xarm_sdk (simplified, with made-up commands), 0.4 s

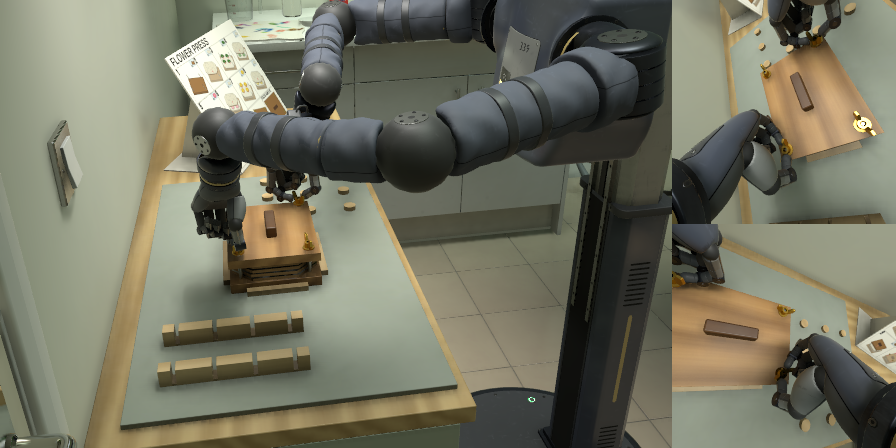R 479 -89 79, -26 14 -96, 84 -45 -29, 9, tips 18 30 107, 18 64 108, 7 43 74, -10 40 66, -21 39 60. L 603 77 79, -6 29 -96, -18 94 29, 8, tips 18 -30 107, 18 -63 108, 7 -43 74, -10 -40 66, -22 -39 59. Base. Camera 594 1087 635, -13 -88 -46, -99 17 -3
right.set_servo_cartesian([479.4, -88.7, 79.3, -163.0, -0.2, 61.6])
right.set_gripper_position(78)
right.move_thumb(17.5, 30.0, 106.7)
right.move_index(17.7, 64.4, 107.8)
right.move_middle(6.6, 43.2, 73.8)
right.move_ring(-9.9, 39.9, 66.1)
right.move_little(-21.1, 38.9, 59.6)
left.set_servo_cartesian([603.0, 76.9, 79.4, 162.9, -0.2, -168.9])
left.set_gripper_position(74)
left.move_thumb(18.2, -29.8, 106.8)
left.move_index(17.7, -63.4, 107.9)
left.move_middle(6.6, -43.1, 74.3)
left.move_ring(-9.7, -40.2, 65.9)
left.move_little(-21.5, -39.1, 59.4)
base.move(0.0, 0.0, 0.0)

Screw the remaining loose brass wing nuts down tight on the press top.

right.set_servo_cartesian([479.6, -87.3, 83.7, -162.8, 0.0, 45.3])
right.set_gripper_position(66)
right.move_thumb(18.2, 30.5, 106.5)
right.move_index(17.3, 63.2, 107.9)
right.move_middle(6.6, 43.2, 73.9)
right.move_ring(-9.9, 39.9, 66.0)
right.move_little(-20.9, 38.8, 59.7)
left.set_servo_cartesian([604.6, 76.0, 84.5, 163.0, 0.1, -185.5])
left.set_gripper_position(54)
left.move_thumb(16.2, -32.0, 105.8)
left.move_index(17.8, -63.0, 107.4)
left.move_middle(6.6, -43.1, 74.4)
left.move_ring(-9.7, -40.2, 65.4)
left.move_little(-21.4, -39.1, 59.5)
